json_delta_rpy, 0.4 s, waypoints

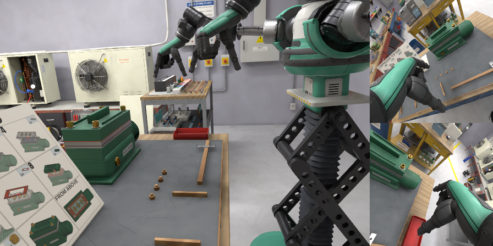R 550 -20 290, -1 -1 -100, 98 -18 -1, 72, tips 15 -12 123, 16 105 124, 6 44 74, -10 40 66, -22 39 60. L 387 292 328, 0 0 -100, -100 0 0, 72, tips 15 12 123, 15 -105 124, 6 -43 75, -10 -40 66, -22 -39 60. Base. Camera 403 985 374, 10 -96 -27, -99 -8 -6

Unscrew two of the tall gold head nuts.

{"right": {"position": {"x": 30.3, "y": -0.5, "z": -8.0}, "grip": 0.56, "thumb": {"thumb_x": 0.1, "thumb_y": 14.4, "thumb_z": 1.1}, "index": {"index_x": -0.1, "index_y": -13.7, "index_z": 1.2}, "middle": {"middle_x": -0.1, "middle_y": -0.3, "middle_z": 0.7}, "ring": {"ring_x": 0.0, "ring_y": -0.2, "ring_z": 0.4}, "little": {"little_x": 0.8, "little_y": 0.5, "little_z": -0.3}}, "left": {"position": {"x": 32.5, "y": -18.1, "z": -10.6}, "rotation": {"roll": -0.4, "pitch": 0.0, "yaw": -5.2}, "grip": 0.53, "thumb": {"thumb_x": 0.1, "thumb_y": -14.3, "thumb_z": 1.2}, "index": {"index_x": 0.0, "index_y": 19.0, "index_z": 1.7}, "middle": {"middle_x": 0.0, "middle_y": 0.0, "middle_z": -0.1}, "ring": {"ring_x": 0.0, "ring_y": 0.0, "ring_z": 0.4}, "little": {"little_x": 0.3, "little_y": 0.5, "little_z": 0.7}}}
